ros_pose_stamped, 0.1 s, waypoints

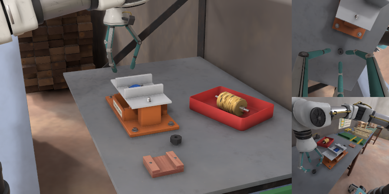R 449 270 876, 0 0 -100, -100 6 0, 53, tips 0 -45 200, 24 14 199, -24 14 200. Camera 270 -1012 1297, 19 90 -38, 98 -21 -2
pose: {position: {x: 0.4494, y: 0.2699, z: 0.8761}, orientation: {x: 0.684, y: -0.729, z: 0.000, w: 0.001}}
gripper: {position: 0.0535}
thumb: {thumb_x: 0.0000, thumb_y: -0.0445, thumb_z: 0.1997}
index: {index_x: 0.0238, index_y: 0.0135, index_z: 0.1993}
middle: {middle_x: -0.0237, middle_y: 0.0138, middle_z: 0.1995}

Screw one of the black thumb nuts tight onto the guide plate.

pose: {position: {x: 0.4498, y: 0.2706, z: 0.8492}, orientation: {x: 0.710, y: -0.705, z: -0.001, w: 0.002}}
gripper: {position: 0.0466}
thumb: {thumb_x: 0.0000, thumb_y: -0.0325, thumb_z: 0.1997}
index: {index_x: 0.0238, index_y: 0.0134, index_z: 0.1994}
middle: {middle_x: -0.0232, middle_y: 0.0139, middle_z: 0.1996}
